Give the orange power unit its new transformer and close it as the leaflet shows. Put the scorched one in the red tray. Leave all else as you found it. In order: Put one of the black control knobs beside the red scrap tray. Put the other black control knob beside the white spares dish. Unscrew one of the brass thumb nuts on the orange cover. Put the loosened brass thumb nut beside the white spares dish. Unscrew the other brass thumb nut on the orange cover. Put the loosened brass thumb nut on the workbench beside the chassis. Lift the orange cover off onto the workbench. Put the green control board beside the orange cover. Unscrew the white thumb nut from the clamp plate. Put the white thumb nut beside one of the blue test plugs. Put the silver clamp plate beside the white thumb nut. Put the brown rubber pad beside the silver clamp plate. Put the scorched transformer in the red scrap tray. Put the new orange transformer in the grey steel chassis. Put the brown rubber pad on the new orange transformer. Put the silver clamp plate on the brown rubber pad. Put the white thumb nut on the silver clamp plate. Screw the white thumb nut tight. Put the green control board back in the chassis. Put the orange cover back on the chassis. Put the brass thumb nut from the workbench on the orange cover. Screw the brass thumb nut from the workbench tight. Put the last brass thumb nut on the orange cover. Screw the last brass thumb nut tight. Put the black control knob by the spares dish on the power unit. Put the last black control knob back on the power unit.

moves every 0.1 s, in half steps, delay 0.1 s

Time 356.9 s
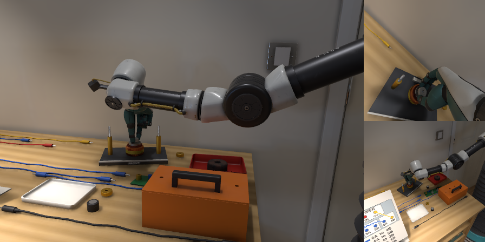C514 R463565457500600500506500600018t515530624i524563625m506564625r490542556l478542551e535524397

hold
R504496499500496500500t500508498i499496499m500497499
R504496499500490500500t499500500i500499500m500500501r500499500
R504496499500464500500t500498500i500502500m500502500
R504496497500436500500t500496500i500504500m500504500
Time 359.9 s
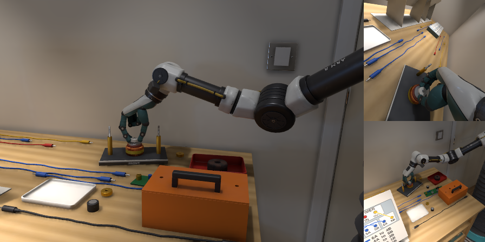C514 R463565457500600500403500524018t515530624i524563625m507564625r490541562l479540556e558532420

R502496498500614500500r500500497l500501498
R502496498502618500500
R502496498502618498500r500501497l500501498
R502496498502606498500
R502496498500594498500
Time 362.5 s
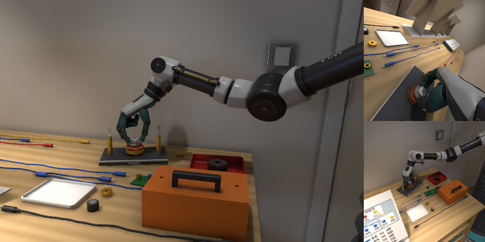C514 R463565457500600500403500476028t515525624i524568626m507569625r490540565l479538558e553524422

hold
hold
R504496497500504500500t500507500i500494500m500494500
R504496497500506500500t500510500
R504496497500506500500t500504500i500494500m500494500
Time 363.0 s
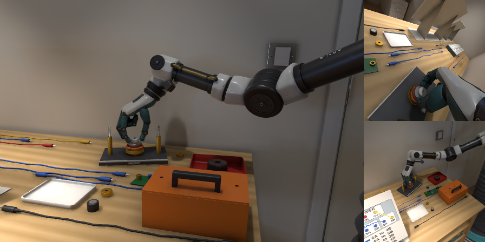C514 R463565457500600500404499471026t515527624i524567626m507567626r490540566l478539559e552523422

R504496497500510500500t500501499i500498499m499498499
R504498497500538500500t500507498i499496499m499495498r500500499l501500499
R504498497502568500500t501514496i499494498m499493497r500500497l501500497
R504496497500588500500t502517495i498493497m500491496
R502496498500596500500t502515495i498492497r500500497l501500497
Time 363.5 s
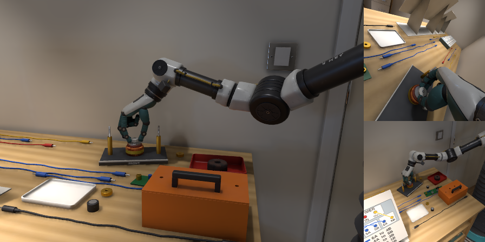C514 R463565457500600500400500495019t515530624i524563626m506565626r490540565l479539558e557529422

R502496500500602500500i498491498m500490497r500500497
R502496500502608500500m500490497l501501498
R502496500500612500500r500500497l500500498
R502496500500612498500
R502496500502608498500t501515496m499491496r500501497l500500498
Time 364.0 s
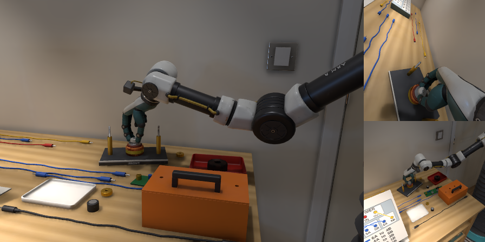C514 R463565457499600499431500573018t515530624i524563626m507564626r490540560l479540554e553537410

R504496499502600498500
R504496497502582500500
R506494497502548500500t501516495i499493497m500492497r500501499l500501499
hold
hold
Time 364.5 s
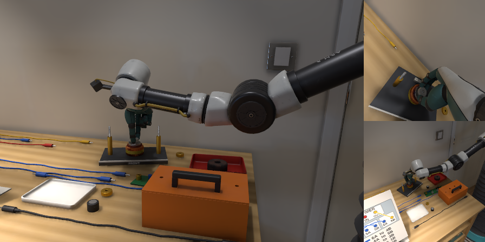C514 R463565457500600500498500600018t515530624i524562626m506564625r490541557l479540552e538527398

Rr499501499l500501499
Rt501513496i498493498m500493497
R504496499500498500500t500506499i499497499m500497499r500501500
R504496499500494500500t500499500i500501500m500501500r501499501l500499501
R504496499500468500500t500497500i500503500m500502500
R504496499500436500500t500496500i500504500m500504500
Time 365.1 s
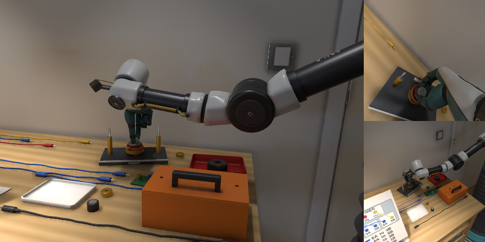C514 R463565457500600500496500600021t515529624i525564625m507565626r490541557l478541551e537527398

R504496499500410500500m500503500
R502494498498394502500t500499500i500502500r500500501l501500501
R501494496498386502500r499500503
R501494496500382502500r499499503l501499505
R501494496500386502500i499501500
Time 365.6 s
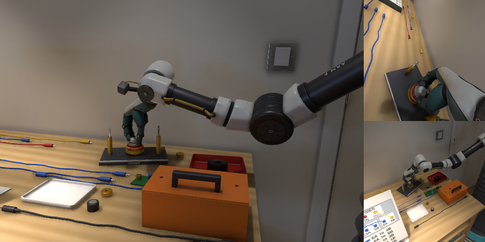C514 R464566457501600500426501567027t515526624i524567625m507569626r490541559l479540553e553537409

R501492496500392502500r500501504
R501492496498400502500m500499499r500501504l500500502
R502492498498406502500l500500502
R502492498498412502500
R502490498498430502500r500499501
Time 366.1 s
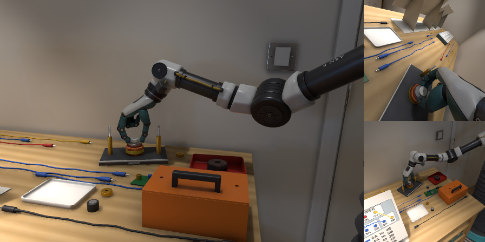C514 R464566457501600501401501489028t515526624i523568625m507570625r490541564l479539558e557529421

R501492496498460502500m499498499
R503494495m500499500l500500501
Rr500500501
Rm500501500
Rt500504500i500496500m500496500
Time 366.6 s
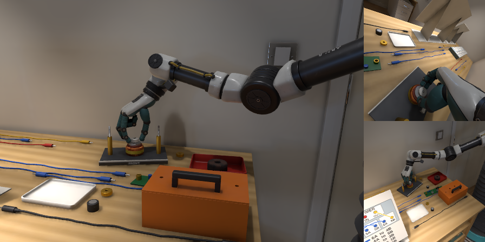C514 R464565457500600500406500465027t515526624i523568625m507568625r490540566l478539559e550521422

Ri500490500m500494500
R501494496500504502500t500504500i500495500m500496500
R503496495500506500500t500499500i500499500m500499500
R506496497500510500500t501507498i499498499m500498499r500500499l501500499
R504496497500532500500t501514496i499494498m500494498r500500497l501500497
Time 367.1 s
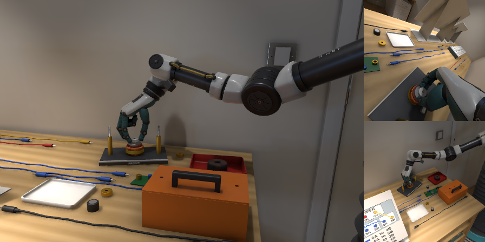C514 R463565457500600500405500468022t515528624i524564626m506565626r490540566l478539560e551522422

R504496497500562500500t502519494i499491497m499491496
R504496497500584500500t502517495r500500497l501500497
R502496498500592500500t503517495m499490496r500500497
R502496498500596500500i498491497l500500498
R502496500500600500500r500500497l500500498
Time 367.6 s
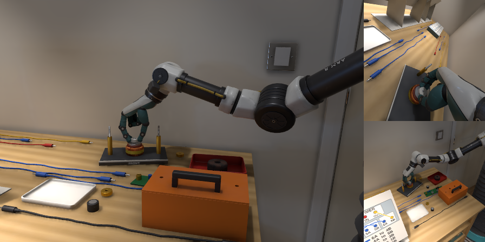C514 R463565456500600499403500524018t514531624i524563625m506565625r490540561l479539555e559532420

R502496500502600500500
R502496500502598500500r500501497l500501498
R502496500502572500500
R504494499
Rt507517495r500501498l500501498
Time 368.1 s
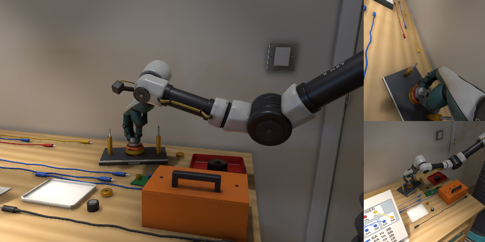C514 R463565456499600499443500582018t512531624i524562625m506565625r490541558l479540553e551537407

hold
hold
R504496501500540500500t508520493i498490497m500488495r499502499
R504496501500572500500t508524491i497488496m500486494
R504494499502562500500t508525491
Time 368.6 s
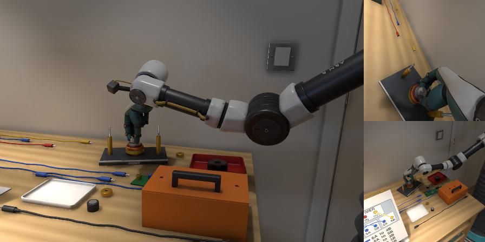C514 R463565457499600499457500590017t513531624i524562625m506564625r490543556l478541551e549536405

Ri497488496
Rt509525491
R506494499500502500500
hold
Rt510525490
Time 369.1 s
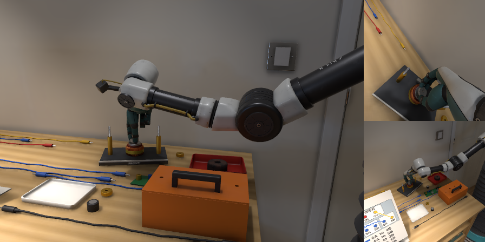C514 R463565457499600500476500597017t512531624i524562625m507565625r490543556l478541551e543532401

R506496499500516498500
R504496501500542500500
R504496501500562500500
R506496499500552500500
R506494499500530498500t511525490m499486494
